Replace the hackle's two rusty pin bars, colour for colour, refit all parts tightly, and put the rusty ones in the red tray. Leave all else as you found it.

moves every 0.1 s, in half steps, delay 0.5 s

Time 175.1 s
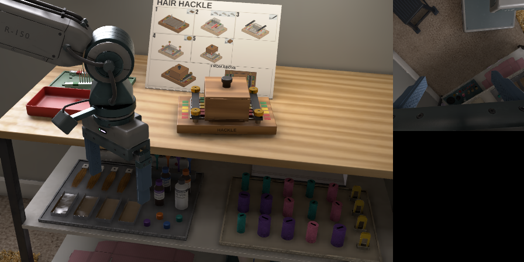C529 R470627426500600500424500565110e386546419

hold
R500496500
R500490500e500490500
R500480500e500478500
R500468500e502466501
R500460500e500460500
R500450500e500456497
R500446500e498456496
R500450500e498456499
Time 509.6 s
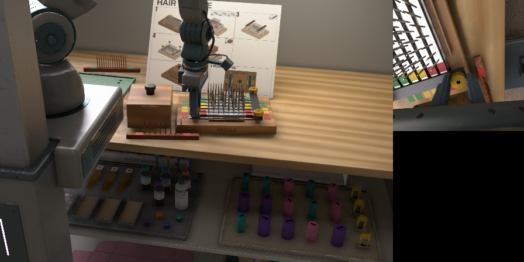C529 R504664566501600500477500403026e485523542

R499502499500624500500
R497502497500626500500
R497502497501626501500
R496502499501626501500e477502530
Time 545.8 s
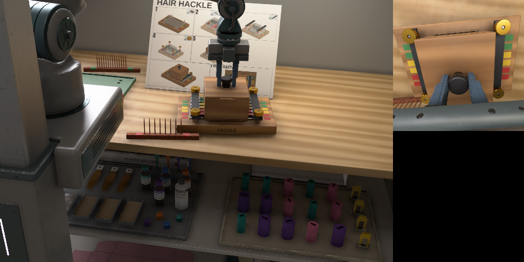C529 R527652585500600498600500501031e458538579

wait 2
R500496500
R500478500
R499458501500498500500
R488442507500486500500
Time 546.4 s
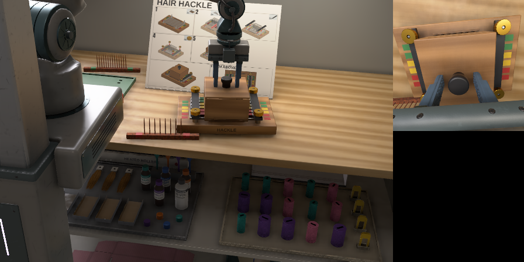C529 R527652585500600498600500501050e459538579

R471442517500474500500
R438464537500466500500
R407494555500462500478
R389512566500460500500
R385518567500458500500
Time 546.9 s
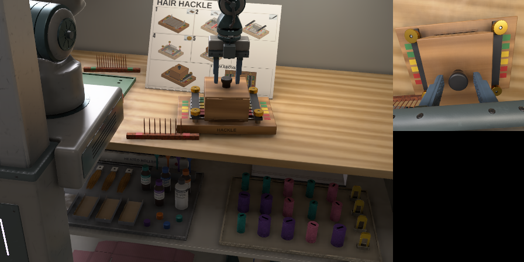C529 R526646585500600498600500502050e456533577

R386518569500458500500
R388518570500458500500
R391518576501456501500
R394516578500456503500
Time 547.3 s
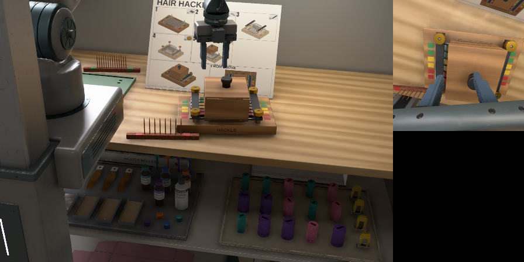C529 R512641594501600499596500527028e443526576

R398516583499458501500
R398516585500458500500
R402514589500456500500e447530522
R405512592501456501500e451536523
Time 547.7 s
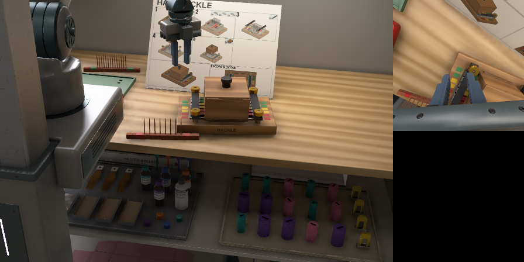C529 R488644608501600499583500555028e430526577

R410512596501458501500e461540524
R413512599501458501500
R416510602501458501500
R418512602501458501500
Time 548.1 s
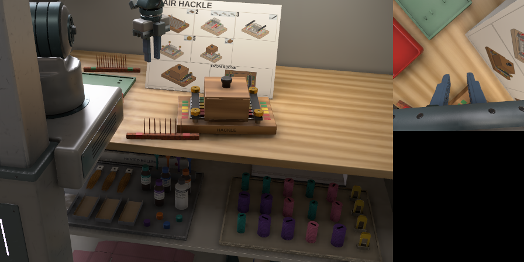C529 R466648626501600499562500579028e419530581

R420510603501458501500
R424508599501460501500
R442506577500470500500
R462504549500480500500
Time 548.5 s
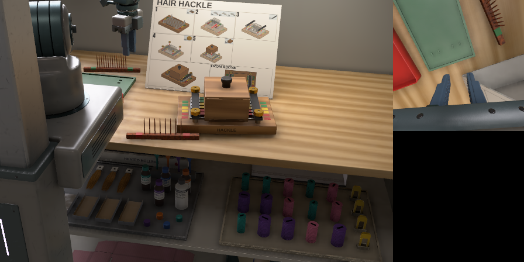C529 R447650646501600499534501594028e412540587

R482502525501490501500
hold
hold
hold
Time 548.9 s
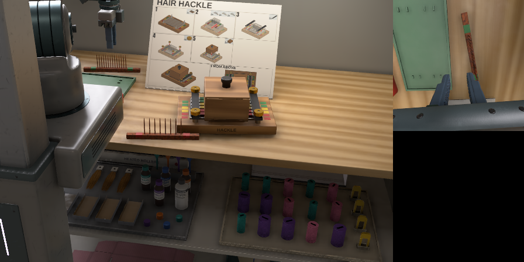C529 R431652667501600499506501600028e410555593

R513508501
R527520501
R527540501
R518554501
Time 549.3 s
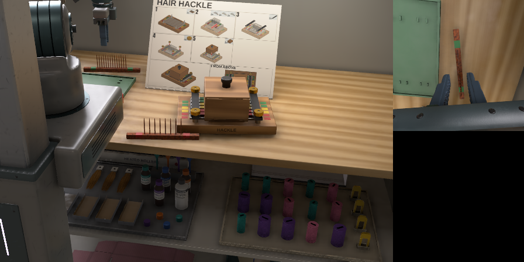C529 R427653672501600499499501600028e410558594

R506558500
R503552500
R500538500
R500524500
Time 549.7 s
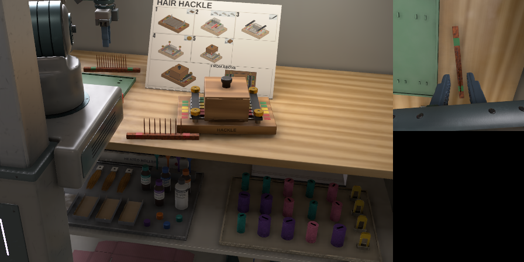C529 R431656672501600499499501600028e413561595

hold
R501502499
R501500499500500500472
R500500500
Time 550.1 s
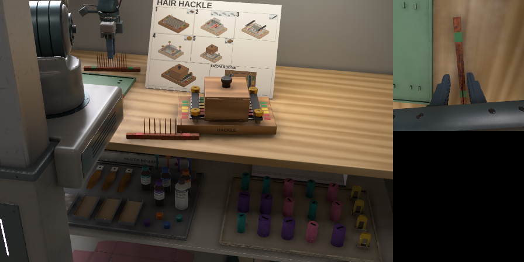C529 R432667672501600499499501600028e414568597

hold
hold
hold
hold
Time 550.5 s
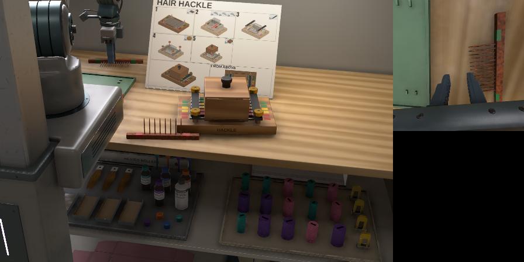C529 R432669672501600499499501600027e414569597

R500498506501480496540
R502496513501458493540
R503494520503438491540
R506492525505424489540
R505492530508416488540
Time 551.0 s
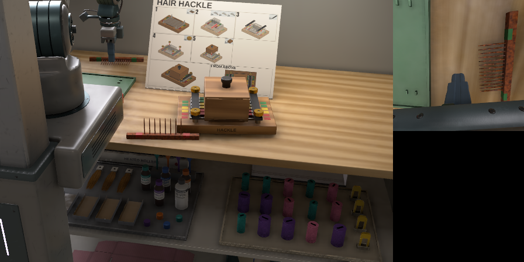C529 R432669672501600499499501600000e414569597

R502492530508416488540
R502492530510416490500
R502492530511416491500
R502490530514416494500
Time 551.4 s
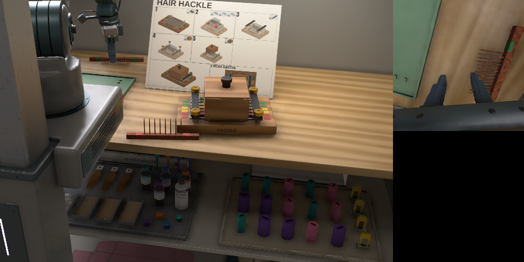C529 R433668676507600502459500591070e414570597

R500490530513418495500
R498492526511430497500
R498494520510446498500
R499496510506470500500
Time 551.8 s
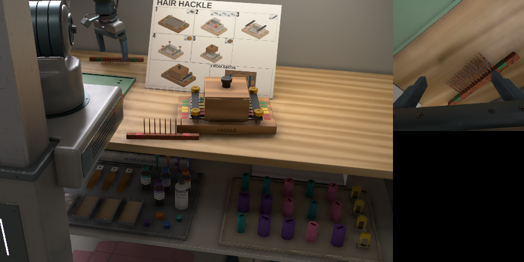C529 R433666682509599514414501551110e417567597

R500498503
R500500500501498501500
R500500500
hold
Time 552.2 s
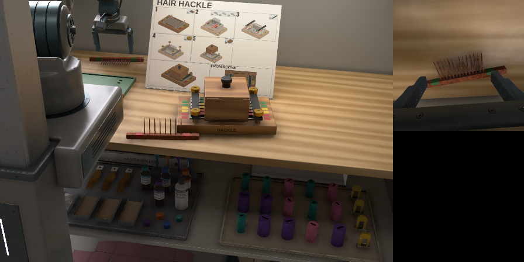C529 R433665687502597524400501507110e422565597

R500502500
R499520504
R500538508
R500554514
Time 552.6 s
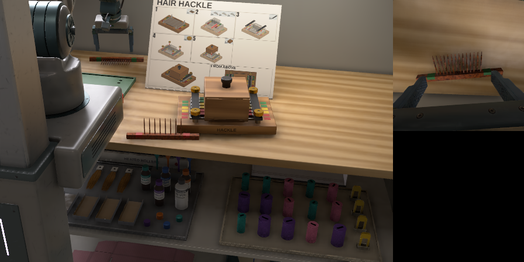C529 R433665688500597526400501497110e425565597

R502558516
R502546513
R502526507500500500500
R500510503
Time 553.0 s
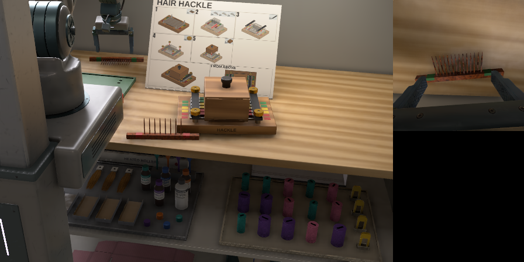C529 R433669689500597526400500497110e425569597

hold
hold
R499502501500500500460
R499502501500500500460
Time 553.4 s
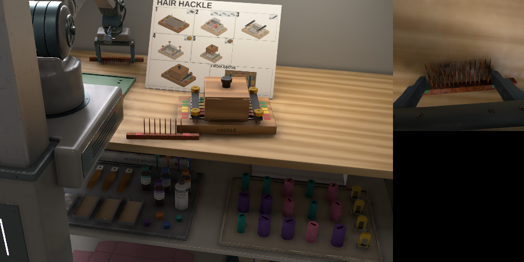C529 R433678691500597525400500497110e426580599

R500502500500500500460
R500502500500500500490
R500502500500500500490
R500500500500500500490
hold
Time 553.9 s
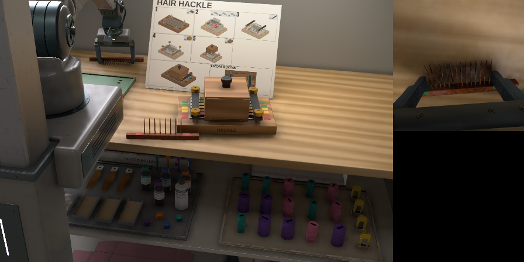C529 R433678691500597525400501498108e426581599

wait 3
R500484500
R500464500
R500444500
R498438496
R495438487e490434490
R493444472e487424488
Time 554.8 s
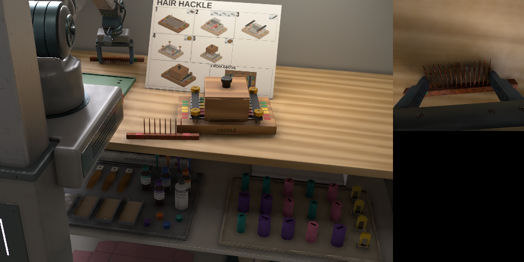C529 R433678691500597525400501498101e426581599

R488458442500502500500e482404478
R483474413500506500500e478392468
R478488395500506500500e475398463
R477496388497506500500e479412461
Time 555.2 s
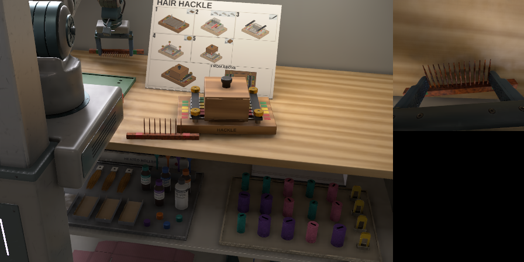C529 R433667691500597525400501498101e425569597

R476500385497506500500
R477500388500506500500
R477500388500506500500
R477500388497506500500
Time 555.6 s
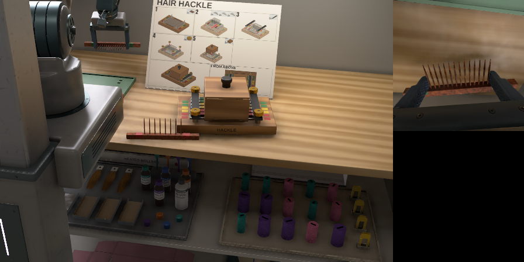C529 R431660680501597526400501500101e422553593

R478500386497506500500
R478500386499506499500
R477500388500506500500
R478500389500506500500
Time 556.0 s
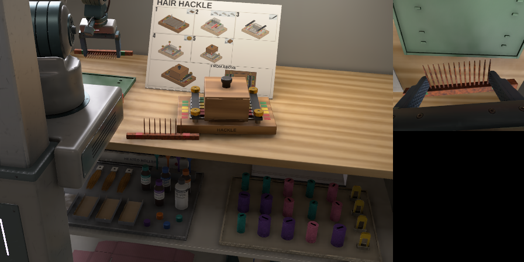C529 R426659657502596526400501504101e418536585

R479500390499506501500
R478500395497506500500
R483500416499504499500
R488500442
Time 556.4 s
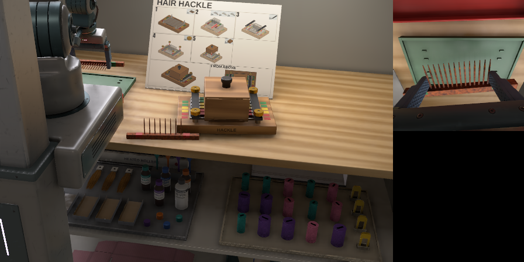C529 R421659630503597526400501509101e415523575

R495500470500502500500
hold
hold
hold
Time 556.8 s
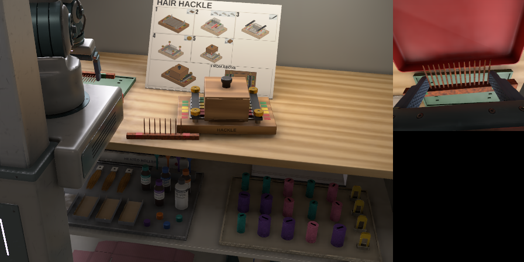C529 R416659608504597525401501513101e413517570

R502514504
R503532508
R503552508
R504560507
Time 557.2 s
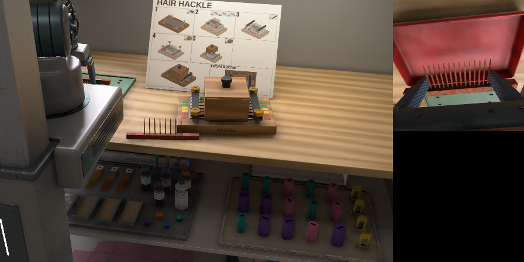C529 R415659602505597525401501515101e413517569

R503558503
R501550501
R499536501
R499522499
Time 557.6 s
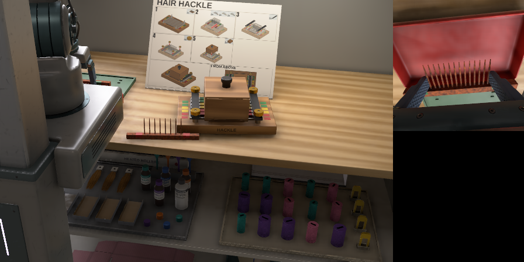C529 R415663603505597525401501514101e413519572

R500508500
R501502499500500500500
hold
hold
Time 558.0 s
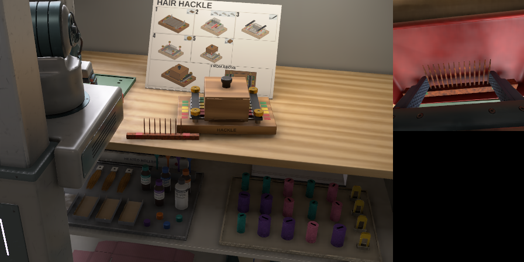C529 R416675604505597525401501514101e415530581

R500504500500500500510
hold
hold
R501504499499500501500
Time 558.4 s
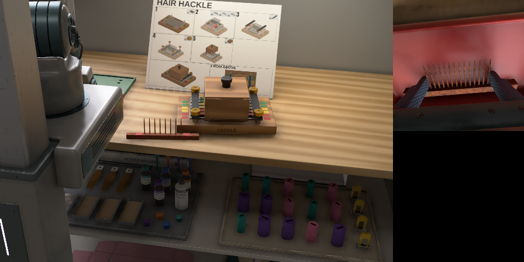C529 R416677604504597525401501514101e415533583

R501492496
R500474492
R500452489
R498436484
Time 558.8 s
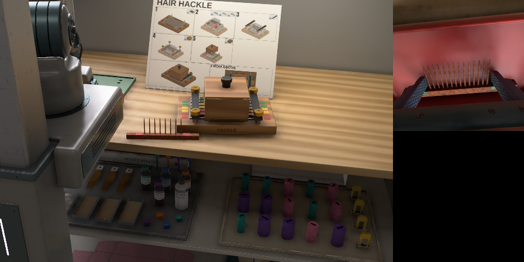C529 R416677604505597525401501514110e415533583

R505436483497514500500
R516446480493534502500
R540460466490550502460
R573470445492558503460
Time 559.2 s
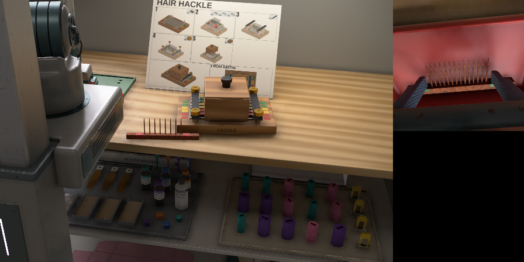C529 R416672603504597525401501514110e415528579

R598476430490558505460
R608482423492556506460
R609488421492558506469
R608490420490562507500
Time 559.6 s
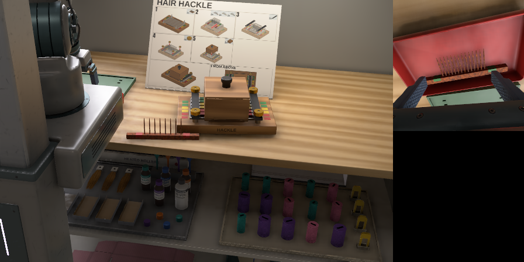C529 R420661598508598520406501535098e412517569

R606488422492564509500
R605488420493564510500
R605488423496564510500
R604490424496564510500
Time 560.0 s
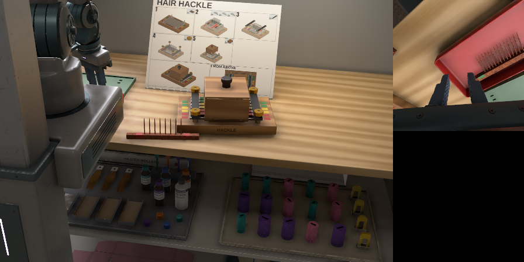C529 R441657582511599510429500570028e429512564

R587492436497554509500
R562494454499538507500
R535496475500522503500
R515498490500510500500
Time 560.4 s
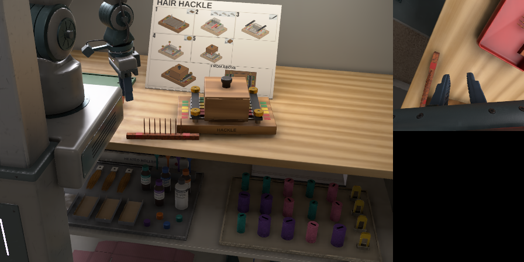C529 R463654566506600502468500595028e449509555

hold
hold
hold
R513510501
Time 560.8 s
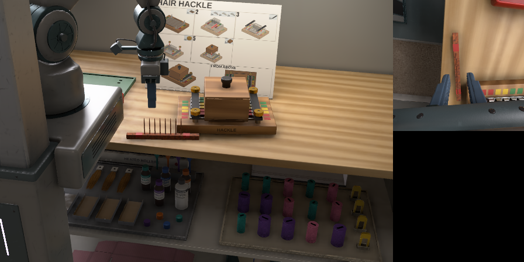C529 R477653555500600500498500600028e460508547

R526522502
R527540503
R518554501
R508560500
R503554500
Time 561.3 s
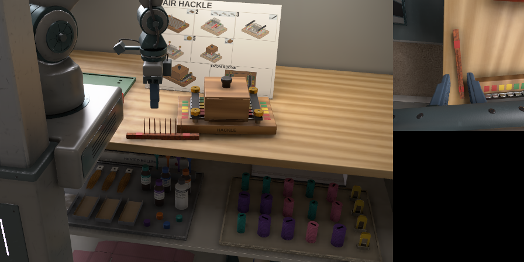C529 R477653555501600500499500600028e460508547

R499538501
R499522501
R500510500
hold
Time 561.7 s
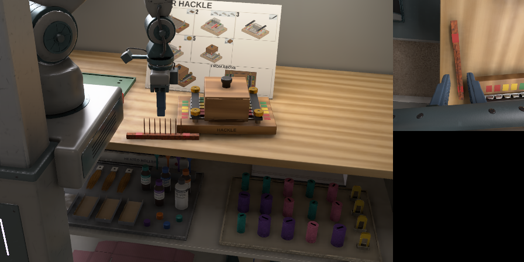C529 R482662555501600499499501600028e473518550

hold
R499498499500500500472
hold
R500500500
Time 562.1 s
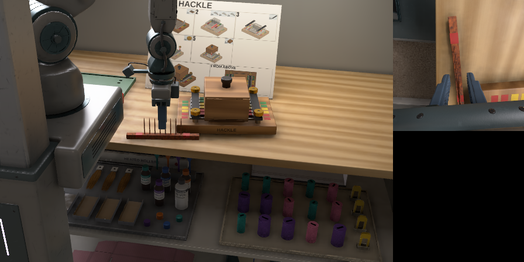C529 R482669555501600499499501600028e479523551

hold
hold
hold
R500480500
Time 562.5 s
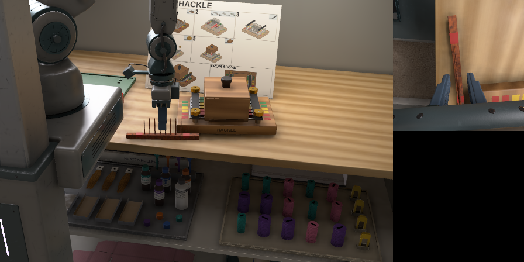C529 R482669555501600500499500600010e479523550

R496458502
R482430508500504500500
R461418518500506500500
R428436536500506500500
